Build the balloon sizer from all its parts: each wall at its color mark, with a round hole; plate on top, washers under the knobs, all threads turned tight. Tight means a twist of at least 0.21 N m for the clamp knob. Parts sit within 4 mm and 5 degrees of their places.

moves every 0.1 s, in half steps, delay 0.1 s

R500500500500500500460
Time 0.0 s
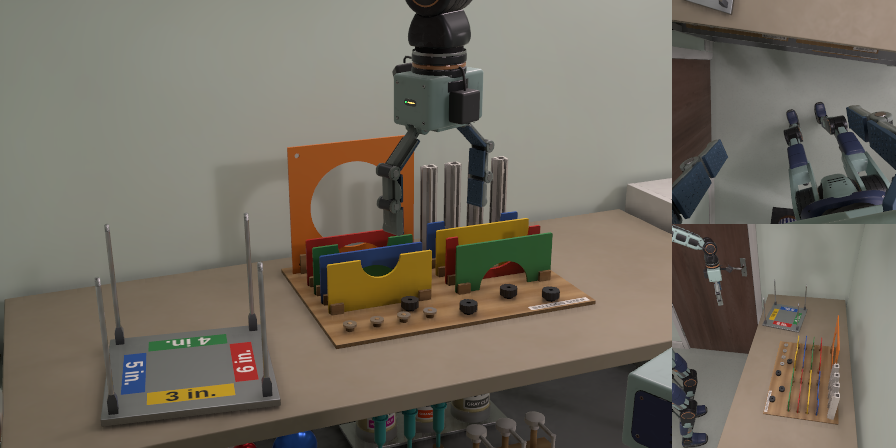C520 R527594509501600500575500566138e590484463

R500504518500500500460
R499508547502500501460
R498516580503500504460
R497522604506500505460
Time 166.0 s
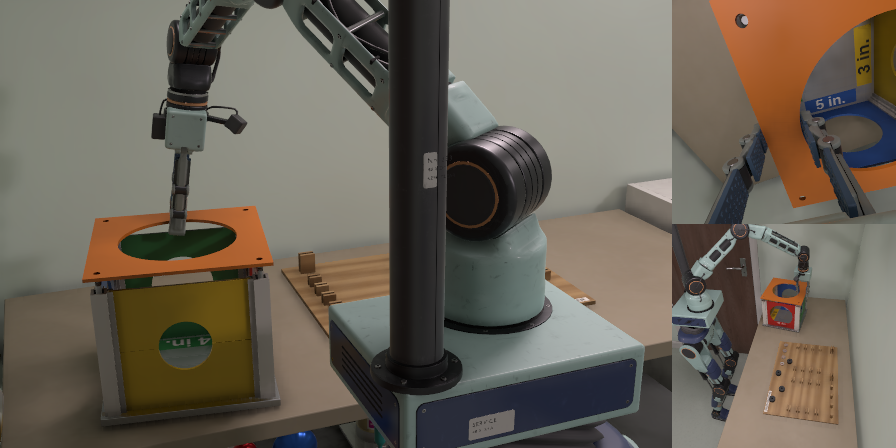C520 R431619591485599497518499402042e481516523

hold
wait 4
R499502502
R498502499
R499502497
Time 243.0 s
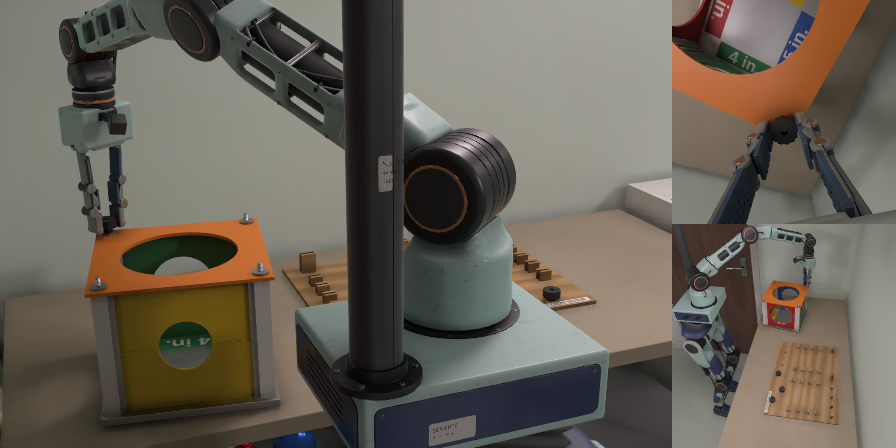C520 R403617586500600501442500418030e460530520

R497500496500382500500
R500498500501380498500
R500500500501382498500
R500500500502382501500
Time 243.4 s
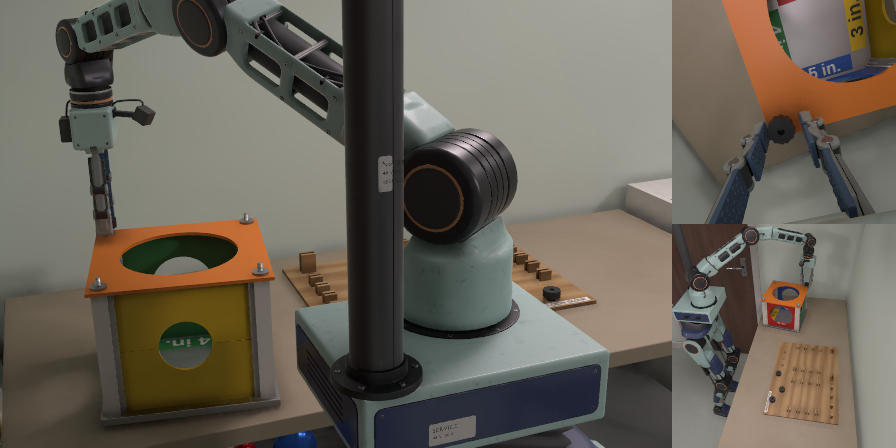C520 R403617586501600500526500404041e462530523

R500498500502382501500
R500498500503384499500
R500500500503384499500
R500500500501382498500
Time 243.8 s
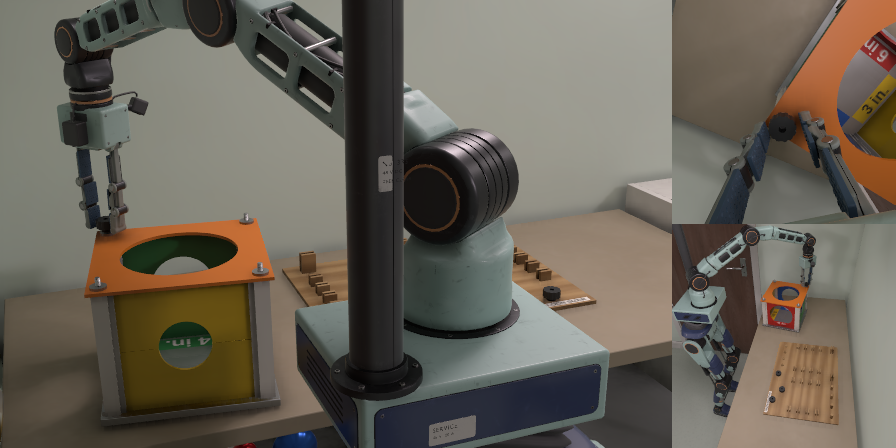C520 R403617586501600502591500459041e465528526

R502500501501382498500
R500500500500384500500
R500500500500384500500
R500500500503382499500
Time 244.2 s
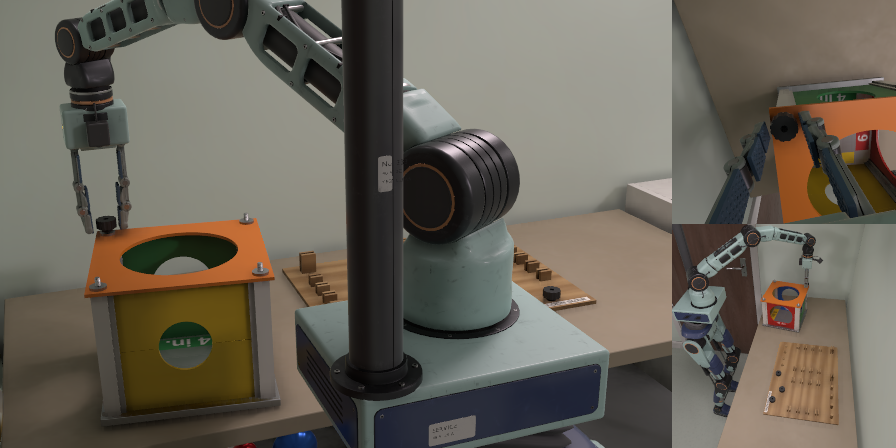C520 R403617586500600501589499545041e468527529

R500500500503382499500
R500498500503382499500
R501500503503384499500
R499500502501384498500
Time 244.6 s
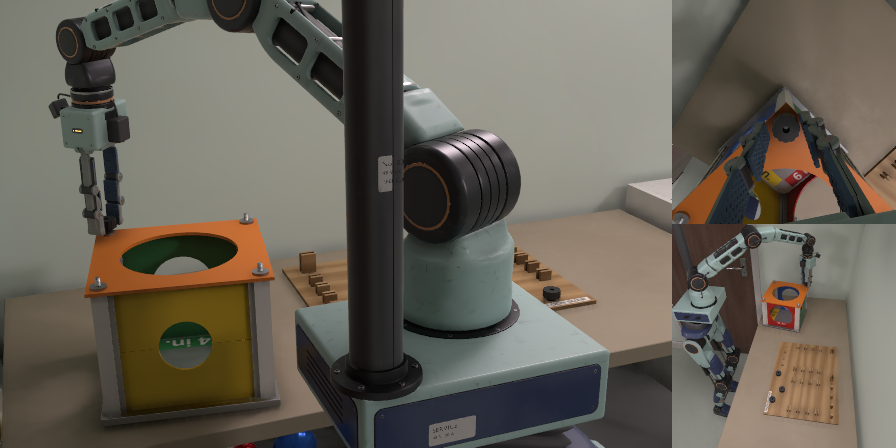C520 R403617586499600502521498598041e472526532

R500500500501384498500
R500500500502384501500
R500500500502384501500
R500500500501382498500
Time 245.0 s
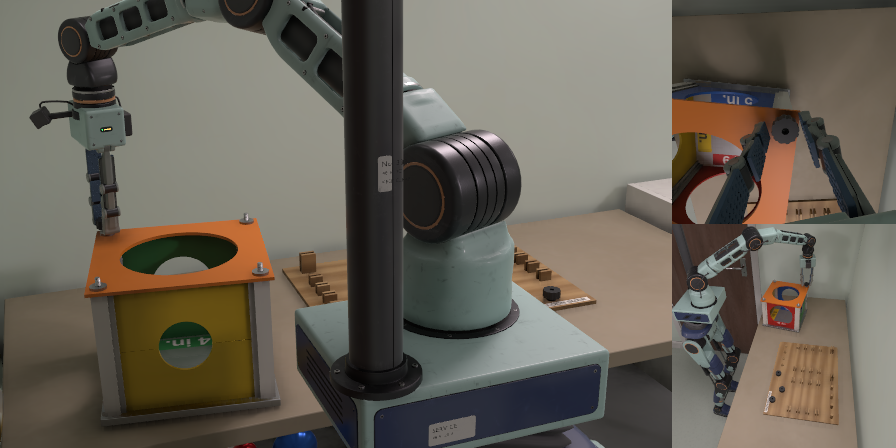C520 R403617586498600501438498579041e475527536

R500500500501382498500
R500500500503384499500
R502500501503382499500
R502500501503384499500
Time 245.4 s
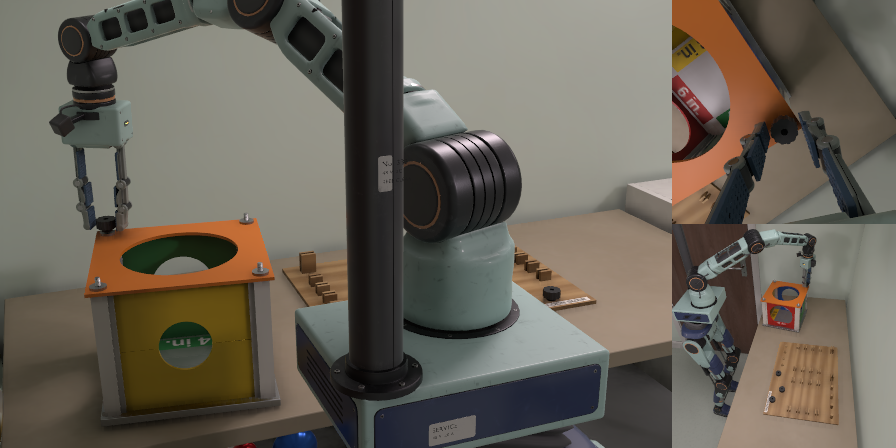C520 R403617586499600500400499501041e477530539

R500500500501384498500
R500500500501398498460
R500500500500482500500
R500500500499570502500
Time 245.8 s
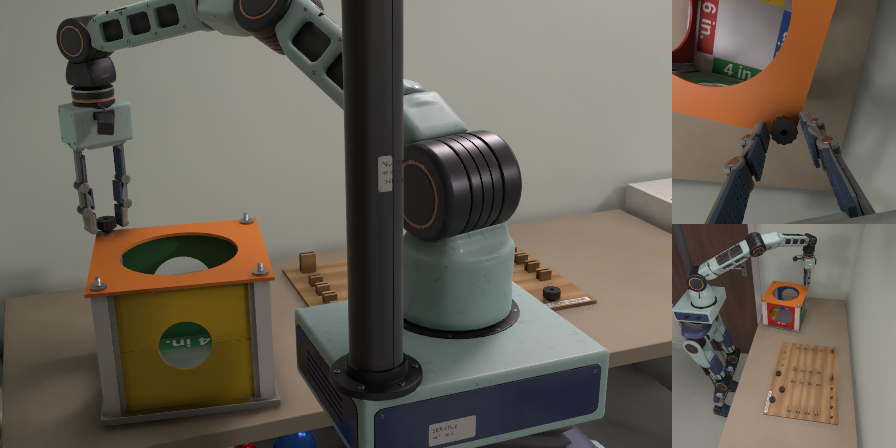C520 R403617586500600500425500433041e479532542

R498500499499610502500
R498500499497616501500
R500500500497616501500
R500500500499618502500
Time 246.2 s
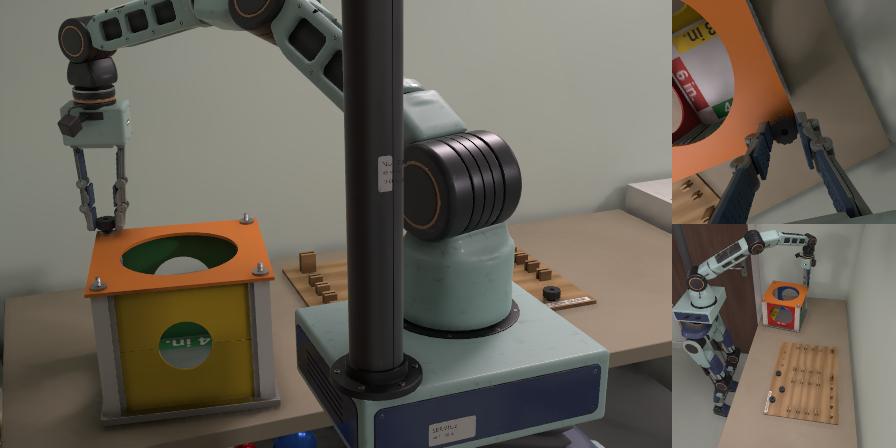C520 R403617586499600500400499507031e477530540

R501500498499618502500
R501500498497618501500
R501500498497618501500
R501500498498618499500
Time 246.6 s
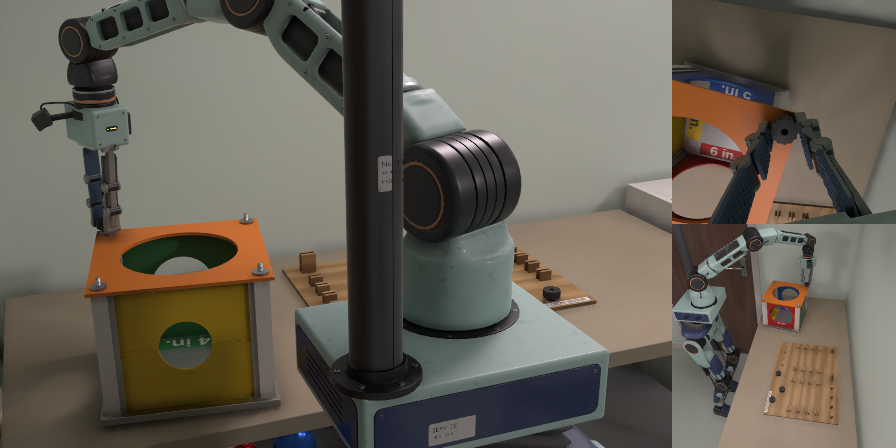C520 R403617586498600501443498582030e475528536

R502500496497616501500
R502500496497616501500
R502500496496616500500
R503502495496616500500
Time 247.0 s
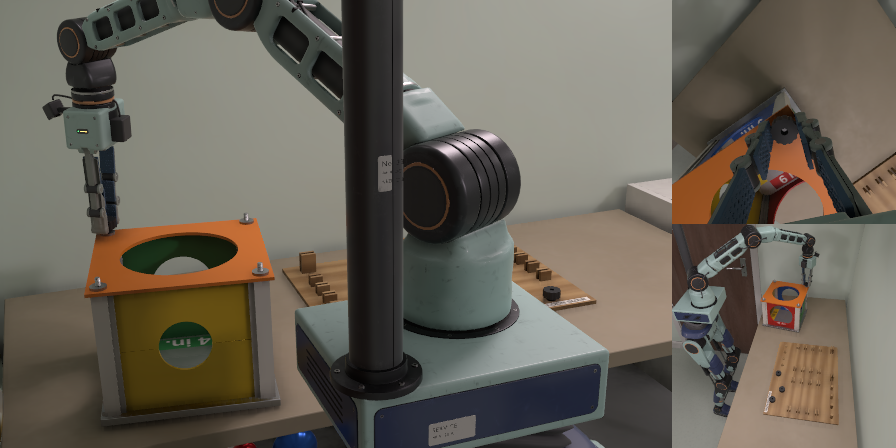C520 R403617586499600503526497596030e472526532

R503502495496618500500
R503502495496618500500
R501502494496618500500
R501502494497618501500
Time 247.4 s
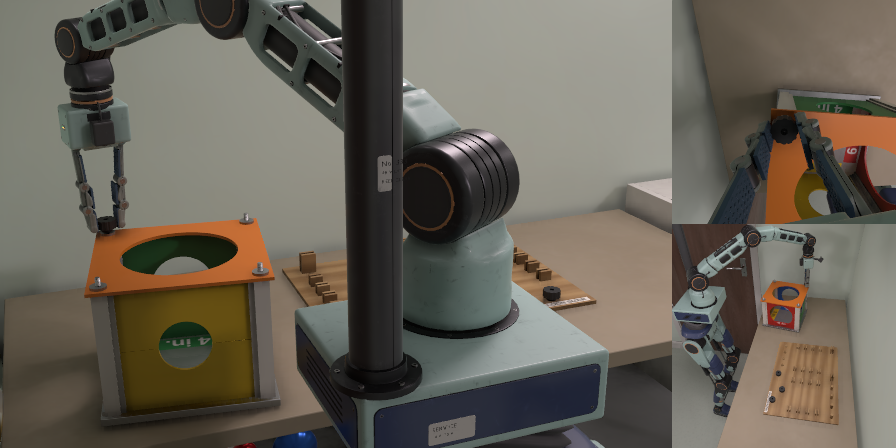C520 R403617587500600502592499540030e469527529

R501502494496616503500
R500502491496616503500
R499504493497618501500
R499504493497616501500
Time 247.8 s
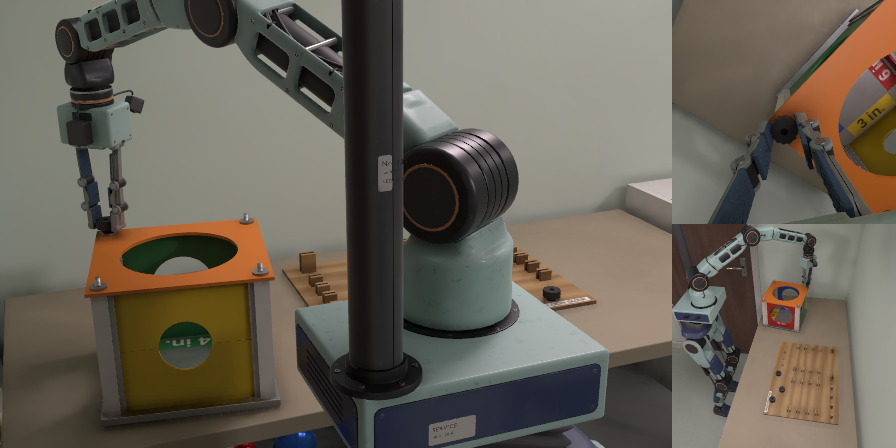C520 R403617587501600502589500454030e466528526

R499504493496616503500
R497504492496618503500
R497504492496618500500
R497504492496618500500
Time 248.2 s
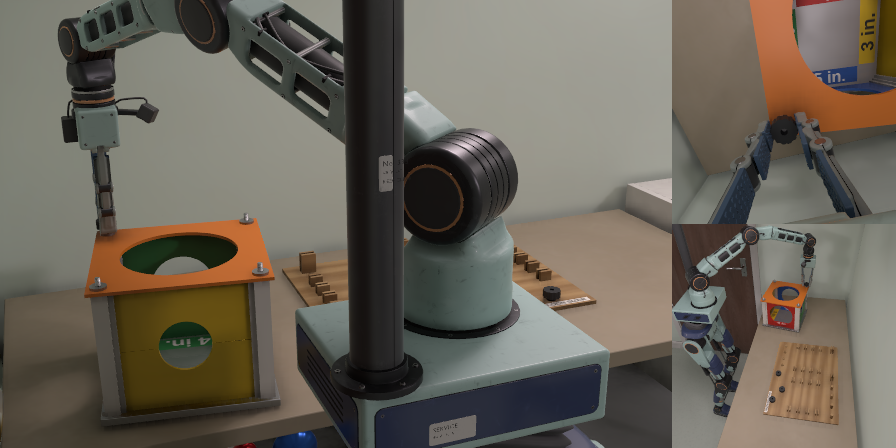C520 R404617587500600501521501402030e463529523

R497504492496616500500
R496504494495608502500
R496504494495568502500
R496504494496524503500
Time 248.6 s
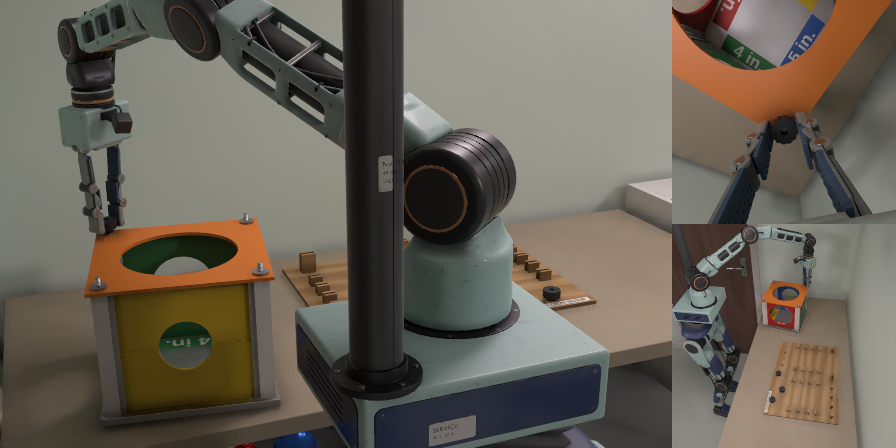C520 R403617586500600501443501418030e460530521

hold
hold
R500500500500500500500
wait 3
R497502496497448501510
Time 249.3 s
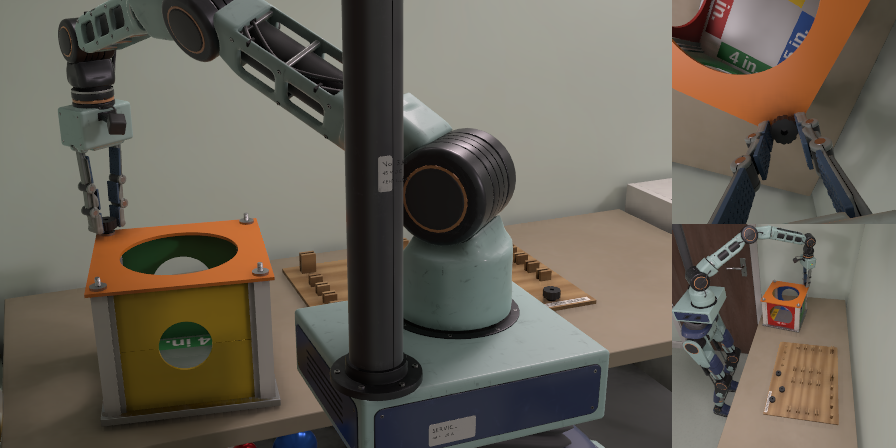C520 R403617586500600501439501421030e460530520

R498504495498398499500
R497504496500382500500
R498502499501382498500
R502500501501382498500
